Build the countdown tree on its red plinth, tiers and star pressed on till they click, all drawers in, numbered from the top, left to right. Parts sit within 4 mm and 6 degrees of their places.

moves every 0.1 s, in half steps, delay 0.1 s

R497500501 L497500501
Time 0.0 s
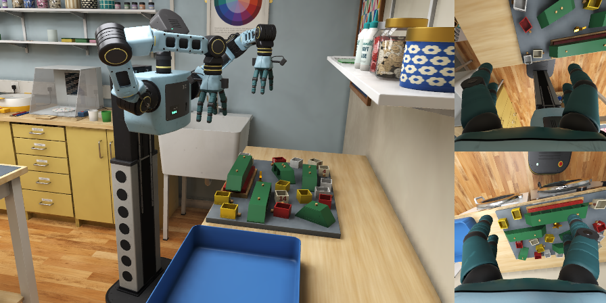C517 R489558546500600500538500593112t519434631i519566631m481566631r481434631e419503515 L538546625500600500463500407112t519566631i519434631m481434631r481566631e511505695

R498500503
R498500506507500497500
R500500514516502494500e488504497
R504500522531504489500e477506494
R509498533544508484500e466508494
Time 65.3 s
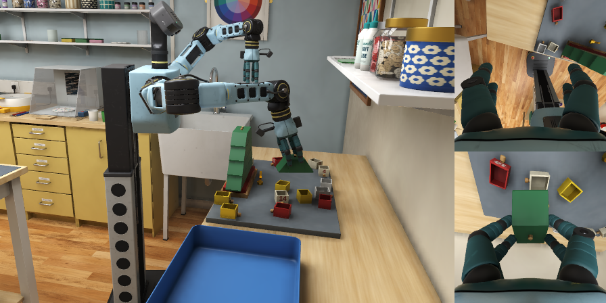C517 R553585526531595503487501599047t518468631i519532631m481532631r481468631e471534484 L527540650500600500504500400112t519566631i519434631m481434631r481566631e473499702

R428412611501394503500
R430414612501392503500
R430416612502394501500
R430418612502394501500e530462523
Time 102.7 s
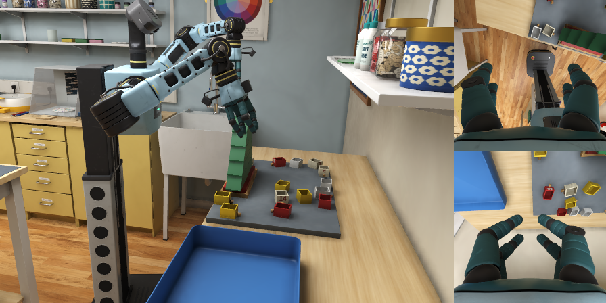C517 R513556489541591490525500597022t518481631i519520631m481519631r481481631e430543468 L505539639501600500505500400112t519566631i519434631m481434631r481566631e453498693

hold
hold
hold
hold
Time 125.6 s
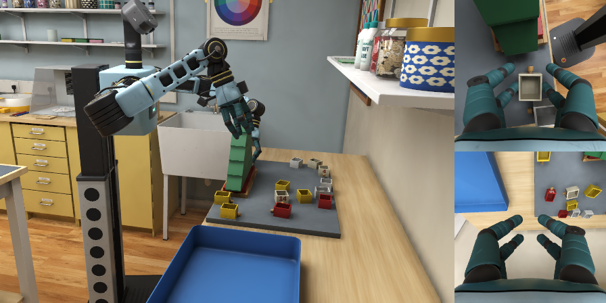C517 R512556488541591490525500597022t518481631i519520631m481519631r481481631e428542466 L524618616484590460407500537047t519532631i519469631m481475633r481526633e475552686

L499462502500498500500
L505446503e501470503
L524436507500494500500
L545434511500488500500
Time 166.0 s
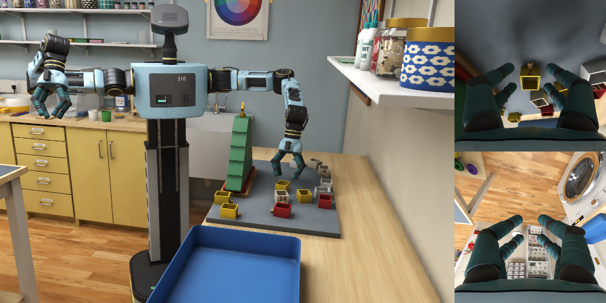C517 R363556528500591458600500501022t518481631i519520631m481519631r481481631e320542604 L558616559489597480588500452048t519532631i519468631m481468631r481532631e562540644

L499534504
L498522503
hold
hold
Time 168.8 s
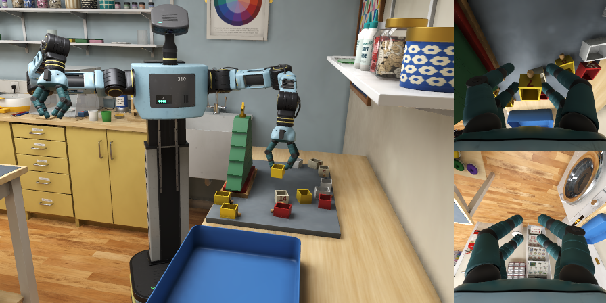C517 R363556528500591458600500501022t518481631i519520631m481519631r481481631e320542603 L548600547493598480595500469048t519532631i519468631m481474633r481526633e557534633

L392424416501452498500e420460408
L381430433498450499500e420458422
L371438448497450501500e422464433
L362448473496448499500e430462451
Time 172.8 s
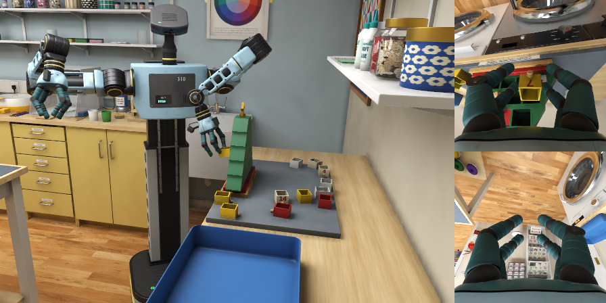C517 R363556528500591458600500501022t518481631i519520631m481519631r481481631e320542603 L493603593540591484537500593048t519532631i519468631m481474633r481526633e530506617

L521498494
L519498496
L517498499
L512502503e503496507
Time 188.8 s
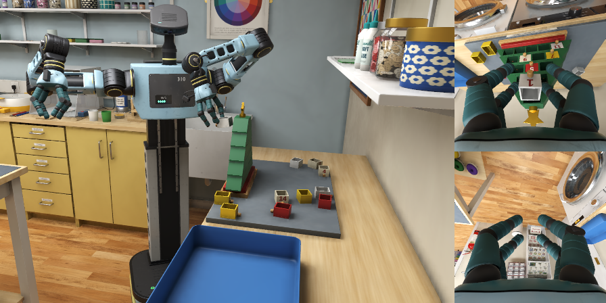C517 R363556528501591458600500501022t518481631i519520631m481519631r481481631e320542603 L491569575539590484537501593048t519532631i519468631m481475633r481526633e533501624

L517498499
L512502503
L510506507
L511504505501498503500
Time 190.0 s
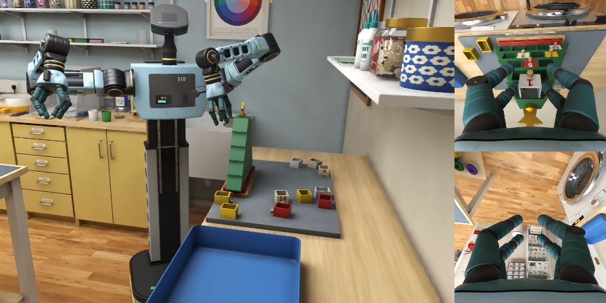C517 R363556528500591458600500501022t518481631i519520631m481519631r481481631e320542603 L499567572526596493525501597048t519532631i519468631m481474633r481525633e541505628

hold
hold
hold
hold
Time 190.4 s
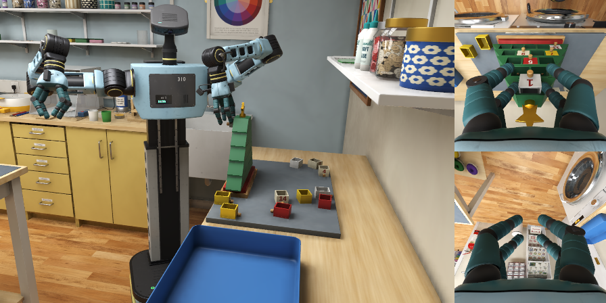C517 R363556528500591458600500501022t518481631i519520631m481519631r481481631e320542603 L502566571523597494522501598048t519532631i519468631m481474633r481525633e542507629

Lm500507499r500493499
Lm500501500r500501500
Lt500502500i500498500m500498500r500502500
Lt500505500i500495500m500496499r500504499
Lt500502500i500498500m500496499
Lt500499500i500501500
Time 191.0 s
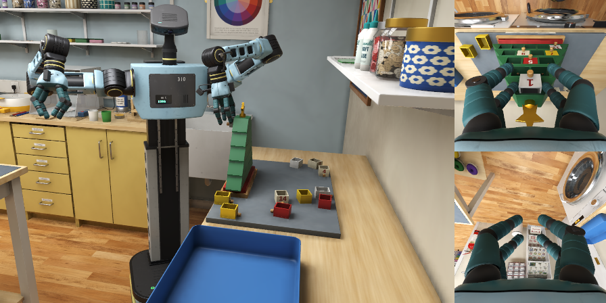C517 R363556528500591458600500501022t518481631i519520631m481519631r481481631e320542603 L502566571523597494522501598053t519535631i519466631m481472633r481529633e542507629

Li500502500m500492499r500507499
Lm500495499r500505499
L495500504m500497499r500503499e496494499
L486500507m500500499e491492496
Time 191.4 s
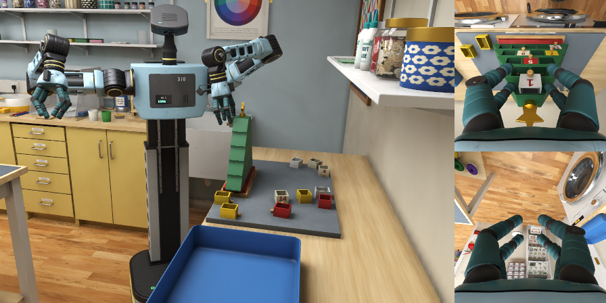C517 R363556528500591458600500501022t518481631i519520631m481519631r481481631e320542603 L501566571523597494522501598050t519533631i519467631m481466632r481534632e542507629

L472502513m500501499e484490492
L458504520e482490488
L460512531e487492491
L472522546501500498500e497496501
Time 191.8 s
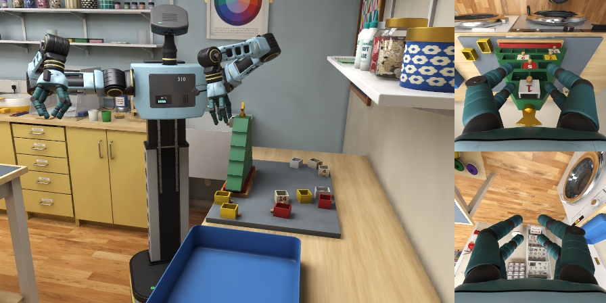C517 R363556528500591458600500501022t518481631i519520631m481519631r481481631e320542603 L497567573523597494522501598050t519533631i519467631m481466631r481534631e540505628

L493528550e508500510
L510526543501498498500
L522518529
L532508514
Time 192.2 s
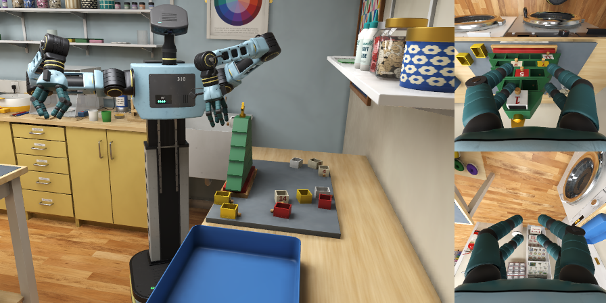C517 R363556528501591458600500501022t518481631i519520631m481519631r481481631e320542603 L495571579524597494521500598050t519533631i519467631m481467631r481534631e541505629

L534502503500500500500
L533498498
L526498498
L517498499
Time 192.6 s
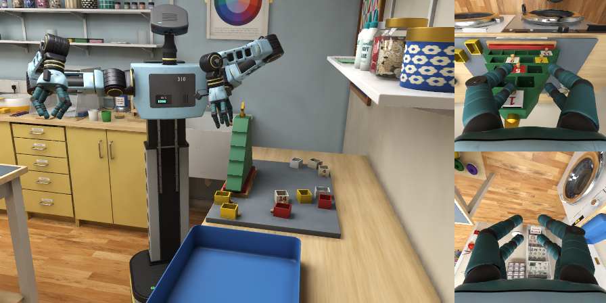C517 R363556528501591458600500501022t518481631i519520631m481519631r481481631e320542603 L500571580524597495521500598050t519533631i519467631m481467631r481534631e544506632

L512500501
L506500502
hold
hold
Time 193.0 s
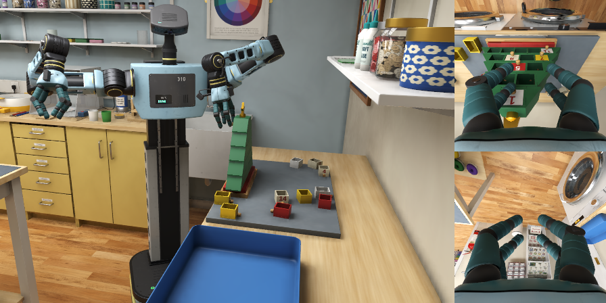C517 R363556528501591458600500501022t518481631i519520631m481519631r481481631e320542603 L501571579524597495521500598050t519533631i519467631m481467631r481534631e545507632

hold
Lm500501500
L501500503t500499500i500502500m500502500r500498500
L494500506t500496500i500507499m500507499r500493499
L486500510500498500500t500492499i500513498m500512498r500487498
L479498527500494500500t500500501i500499500m500500501r500500499
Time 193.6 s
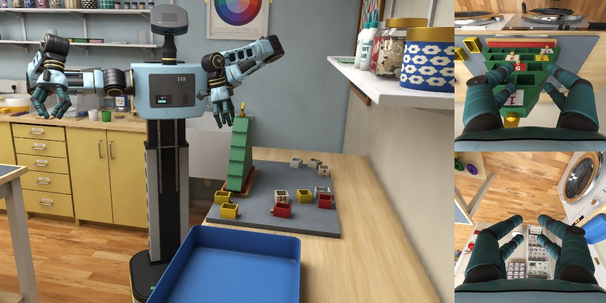C517 R363556528500591458600500501022t518481631i519520631m481519631r481481631e320542603 L501571580524597495521500598045t519531631i519470631m481470631r481530631e545507632

L481498547500486500500m500496501r500504501
L500498575500474500500t500505501i500493501r500507501
L529500597500460500500t500502500e535500562
L568506603500448500500e556518588
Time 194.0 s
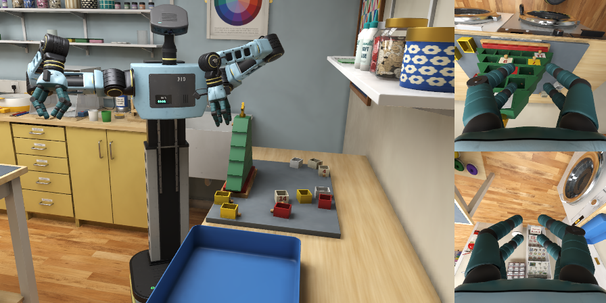C517 R363557528501591458600500501022t518481631i519520631m481519631r481481631e320542603 L499571587525597496513500599047t519532631i519469631m481469631r481531631e545506634

L600514598502440501500e570542607
L626526577501436503500e573568611
L642536554502434501500e568586608
L651544529502434501500e551590592
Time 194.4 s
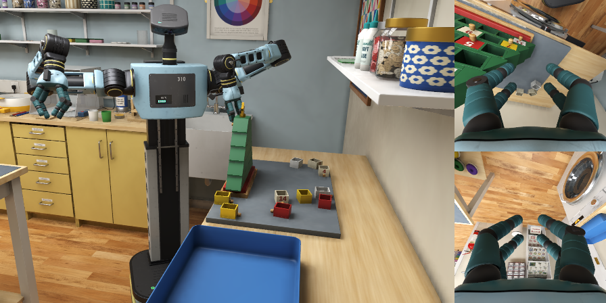C517 R363556528501591458600500501022t518481631i519520631m481519631r481481631e320542603 L514574601524597504481501598047t519532631i519468631m481468631r481532631e555511649

L654550511503436499500e541594575
L655556495501438498500e528586555
L657558485501440498500e520576535
L657560477499442497500
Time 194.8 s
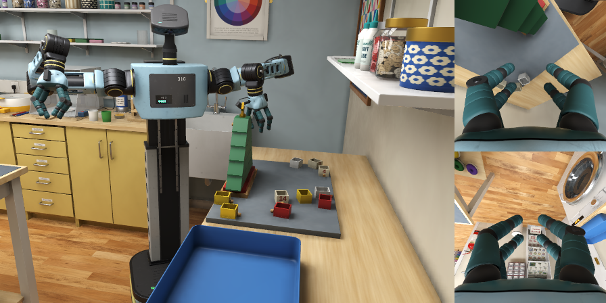C517 R363556528501591458600500501022t518481631i519520631m481519631r481481631e320542603 L538582603519597512448499585048t519532631i519468631m481468631r481532631e563526663

L658562473499442497500
L655562469499442497500
L653562465499444497500
L654562461498444496500e499512447
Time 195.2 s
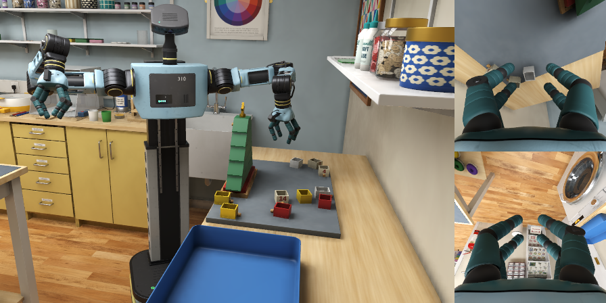C517 R363556528500591458600500501022t518481631i519520631m481519631r481481631e320542603 L563591598513597518423498564048t519532631i519468631m481468631r481532631e565533665

L653562458498444496500e496516430
L648564459498444496500
L639564461498448496500
L616564467498456496500
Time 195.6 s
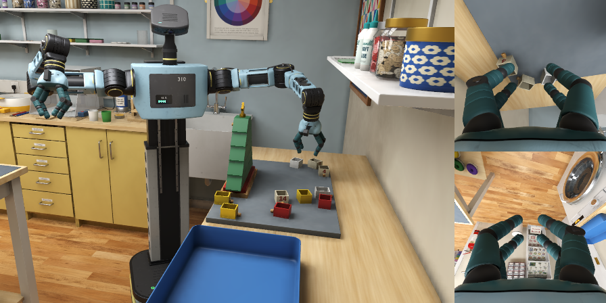C517 R363556528500591458600500501022t518481631i519520631m481519631r481481631e320542603 L587602591506597522407498537048t519532631i519468631m481468631r481532631e564535654

L590560476496466495500
L558548486496478495500
L531536494
L513520499
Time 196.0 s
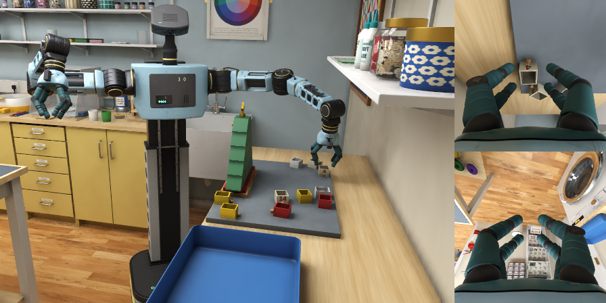C517 R363556528500591458600500501022t518481631i519520631m481519631r481481631e320542603 L600611587503597522402499519048t519532631i519468631m481468631r481532631e561540640

L504510501
hold
hold
hold
hold
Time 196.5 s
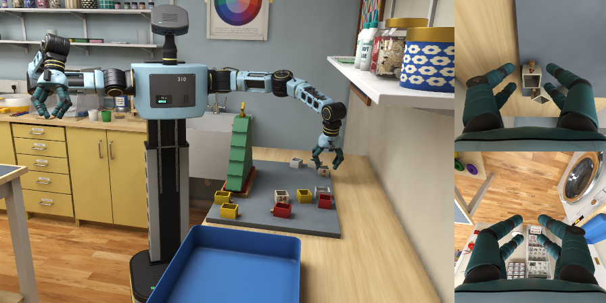C517 R363556528500591458600500501022t518481631i519520631m481519631r481481631e320542603 L602613587504598522402500518048t519532631i519468631m481468631r481532631e560541638

hold
hold
hold
L496498502
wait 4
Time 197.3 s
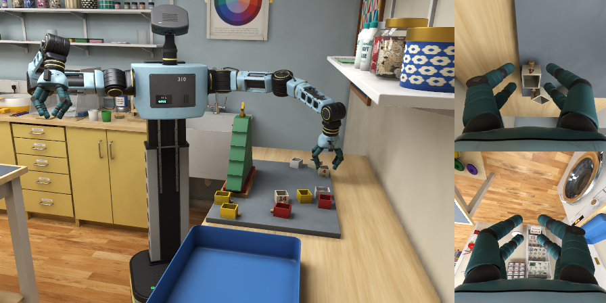C517 R363556528500591458600500501022t518481631i519520631m481519631r481481631e320542603 L601613587504598522402500519048t519532631i519468631m481468631r481532631e560541639

L498506503
L497516505
L496532507
L496544507
L494544506
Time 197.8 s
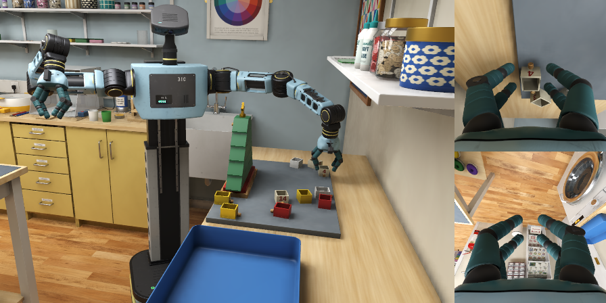C517 R363556528500591458600500501022t518481631i519520631m481519631r481481631e320542603 L601616587504597522402500519048t519532631i519468631m481468631r481532631e560542639

L496536502
L498522503
hold
hold
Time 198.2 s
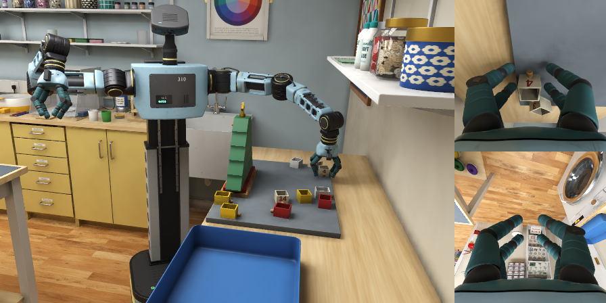C517 R363556528500591458600500501022t518481631i519520631m481519631r481481631e320542603 L600622587504597522402500518048t519532631i519468631m481468631r481532631e560545638

hold
L499498502
hold
Lm500512500r500487500
hold
Lr500489500
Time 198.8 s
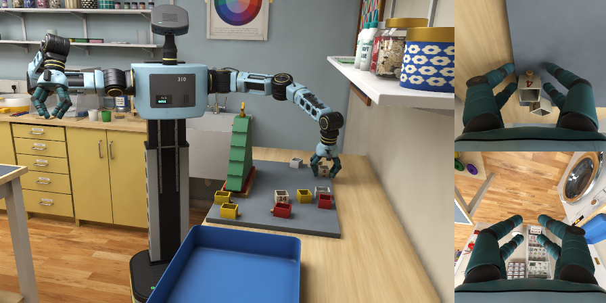C517 R363556528500591458600500501022t518481631i519520631m481519631r481481631e320542603 L600622587504598522402500519048t519532631i519468631m481469631r481531631e560545638

Lm500510499r500490499
Lm500514498r500487498
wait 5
L499492502
L499480502
L495458504500500500500
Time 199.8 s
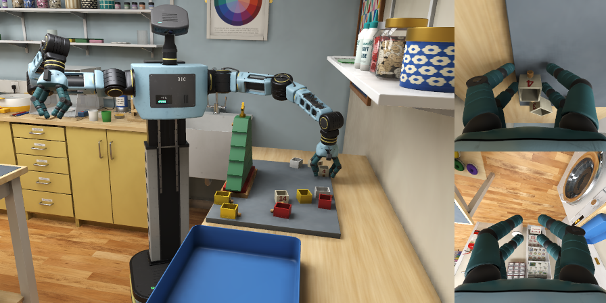C517 R363556528500591458600500501022t518481631i519520631m481519631r481481631e320542603 L600621587504597522402500519048t519532631i519468631m481474633r481526633e560545638

L488438507501502498500e507466519
L468424515503510499500
L447418522503520499500
L415420534504530501500
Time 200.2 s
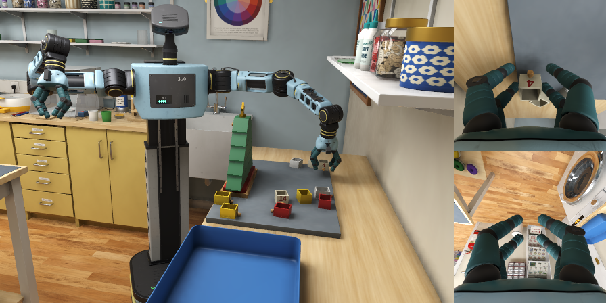C517 R363556528500591458600500501022t518481631i519520631m481519631r481481631e320542604 L599613588505597522402501520048t519532631i519468631m481474633r481526633e561540642

L389424544506540499500
L370428550507546500500
L360432551507548500500
L357432551508550498500
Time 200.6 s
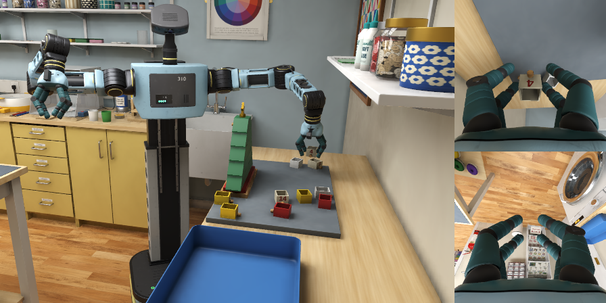C517 R363556528500591458600500501022t518481631i519520631m481519631r481481631e320542604 L584601593511597522408501539048t519532631i519468631m481474633r481526633e564536656

L354434549508550498500
L352438548508550498500e499488523
L351440547508550498500e497478505
L349446543508552496500
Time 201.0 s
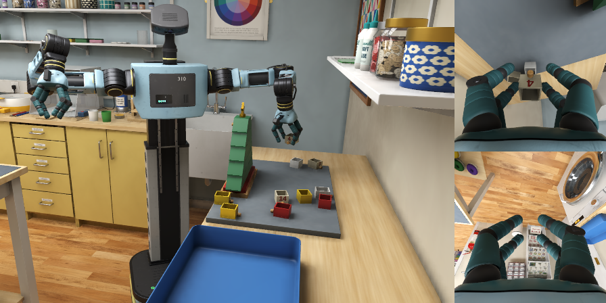C517 R363556528500591458600500501022t518481631i519520631m481519631r481481631e320542603 L561591601519596521422502563048t519532631i519468631m481474633r481526633e565536664

L346452536508552496500
L342460527508554496500
L341468519508556496500
L340480506508560496500e460424384
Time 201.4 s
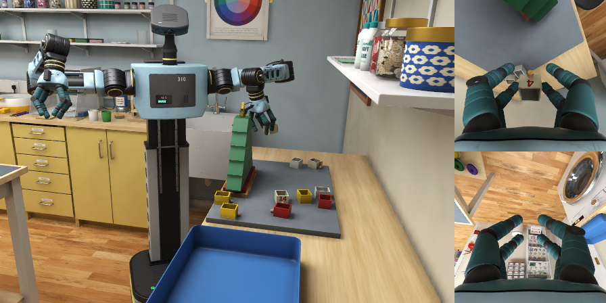C517 R363556528500591458600500501022t518481631i519520631m481519631r481481631e320542603 L537582606528594517444502582048t519532631i519468631m481474633r481526633e564530660

L339494493506564494500
L344510475506570494500
L351528460504576493500
L367544443503580495500e399476360
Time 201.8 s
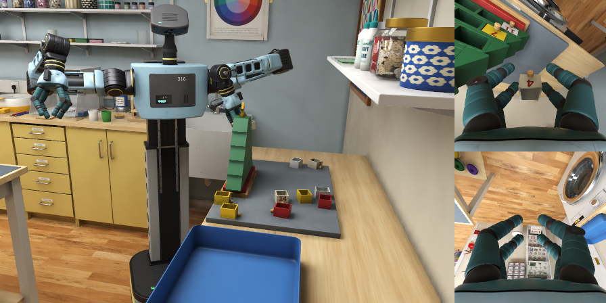C517 R363556528500591458600500501022t518481631i519520631m481519631r481481631e320542603 L512580605538592508475501597048t519532631i519468631m481474633r481526633e556518640

L388554430502582497500e406496382
L421554428500574500500e430510417
L452548434498562499500
L481534453497542501500
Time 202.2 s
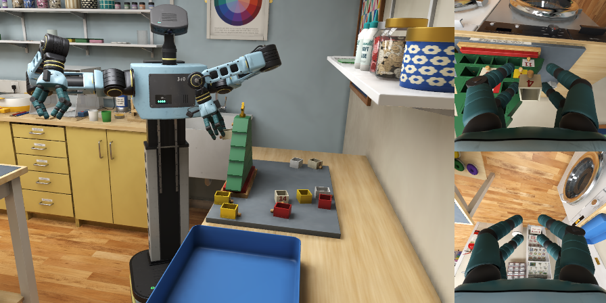C517 R363556528500591458600500501022t518481631i519520631m481519631r481481631e320542603 L493587594542591493518499598048t519532631i519468631m481475633r481526633e540515619

L500520471499526502500
hold
hold
hold
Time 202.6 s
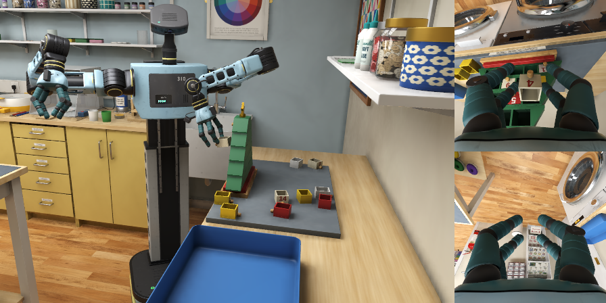C517 R363556528500591458600500501022t518481631i519520631m481519631r481481631e320542603 L491592588540591485536499593048t519532631i519468631m481475633r481526633e538517616

hold
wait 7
L503500502
hold
hold
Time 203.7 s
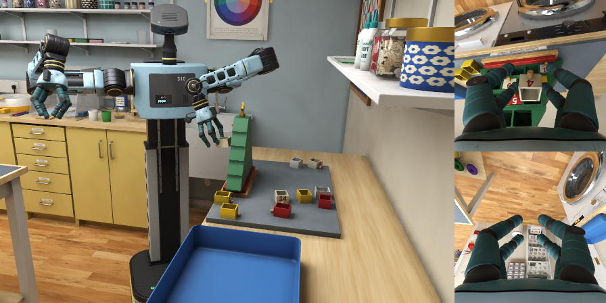C517 R363556528500591458600500501022t518481631i519520631m481519631r481481631e320542603 L491592587539591485537500593048t519532631i519468631m481475633r481526633e539518616

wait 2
L510500499498500499500
L520498499497500498500
L526498498
L526498498
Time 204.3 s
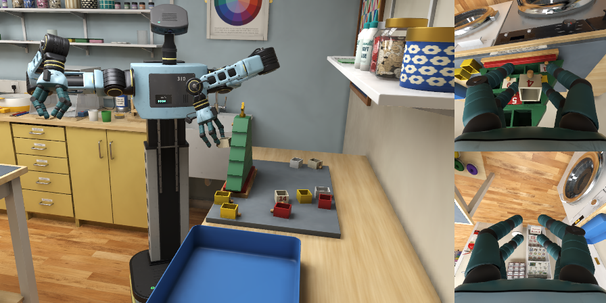C517 R363556528501591458600500501022t518481631i519520631m481519631r481481631e320542603 L492592587540590484537500593048t519532631i519468631m481475633r481526633e539518617

L520498499
L517500499
L512502503
L510506507
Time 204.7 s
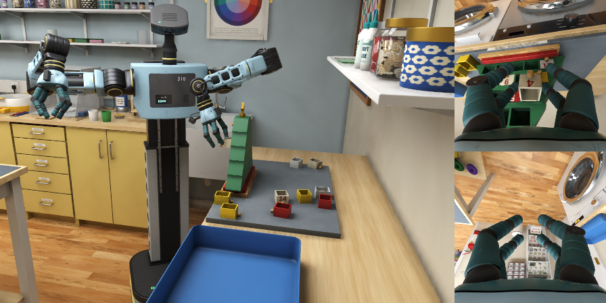C517 R363556528500591458600500501022t518481631i519520631m481519631r481481631e320542603 L496592586540590484537501593048t519532631i519468631m481475633r481526633e542518619

L508504506501498503500
L512498501502494508500
L514490493504488515500
L521486487507482522500
